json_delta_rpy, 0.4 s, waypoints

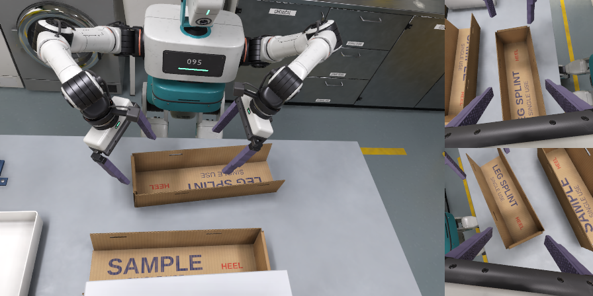R 529 -156 1025, -4 37 -93, 87 -43 -22, 128. L 501 67 1038, 5 -41 -91, -99 -13 0, 128. Base. Camera 1046 -98 1775, -59 18 -79, 8 98 16

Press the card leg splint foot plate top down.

{"done": true}
